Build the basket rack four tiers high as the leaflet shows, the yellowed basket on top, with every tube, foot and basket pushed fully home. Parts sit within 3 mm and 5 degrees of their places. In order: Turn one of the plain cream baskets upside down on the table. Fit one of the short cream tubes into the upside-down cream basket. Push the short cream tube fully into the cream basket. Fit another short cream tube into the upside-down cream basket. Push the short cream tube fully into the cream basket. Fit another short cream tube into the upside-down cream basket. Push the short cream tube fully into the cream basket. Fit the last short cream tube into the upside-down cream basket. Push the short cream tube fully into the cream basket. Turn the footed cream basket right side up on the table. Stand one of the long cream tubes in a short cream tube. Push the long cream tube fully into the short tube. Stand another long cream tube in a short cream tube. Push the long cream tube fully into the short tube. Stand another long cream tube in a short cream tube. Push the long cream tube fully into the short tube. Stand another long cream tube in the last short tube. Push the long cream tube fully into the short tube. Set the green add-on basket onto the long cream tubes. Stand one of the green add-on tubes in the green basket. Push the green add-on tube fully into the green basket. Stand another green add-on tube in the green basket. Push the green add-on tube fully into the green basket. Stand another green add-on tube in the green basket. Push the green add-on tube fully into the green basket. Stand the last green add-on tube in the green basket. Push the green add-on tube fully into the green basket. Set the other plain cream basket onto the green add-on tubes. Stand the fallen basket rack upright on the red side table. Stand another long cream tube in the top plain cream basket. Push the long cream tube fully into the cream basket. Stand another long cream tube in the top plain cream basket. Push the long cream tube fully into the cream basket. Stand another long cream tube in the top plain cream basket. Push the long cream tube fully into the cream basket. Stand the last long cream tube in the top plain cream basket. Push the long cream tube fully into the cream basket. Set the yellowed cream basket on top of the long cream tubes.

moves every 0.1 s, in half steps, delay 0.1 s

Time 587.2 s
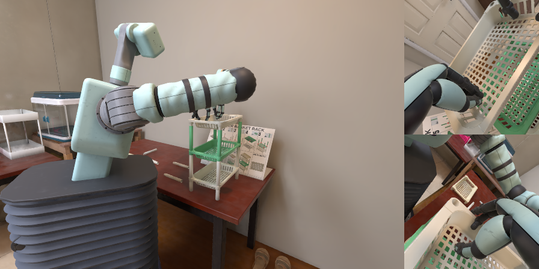C513 R498534472499600500419499559046t513517604i521589604m505563605e521495388 L519536506500600500432500573000t513463604i520458606m505459605e448531548

Rt500502500m500497501 Lt500498499m500501499
Rm500497501
Rt500502500m500497501 Lt500496499
Rt500502500
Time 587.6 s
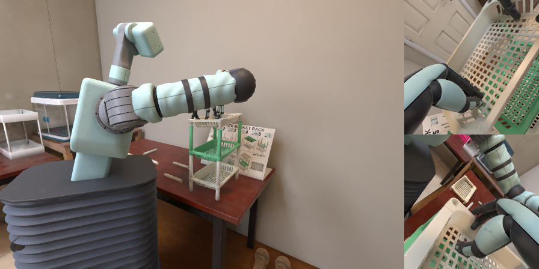C513 R498534473499600502419498559044t513519604i520589604m505562605e521496388 L519536506500600500432500573000t513465604i520458605m505459605e448531548

hold
Rt500502500m500501500
Lt500497499
Rt500502500
Ri500499500m500502501
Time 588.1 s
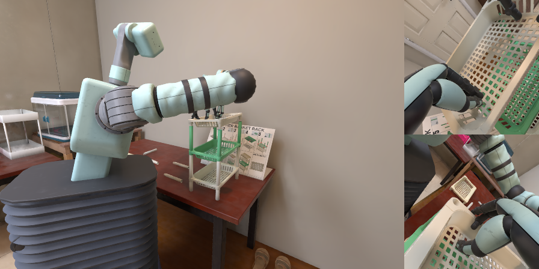C513 R498534473499600502419498559043t513521604i520590604m505564604e521496388 L519536506500600500432500573000t513465605i520458606m505458605e448531548

Rt500502500
hold
Rm500502501
Rt500502500
L503498499
L503498497
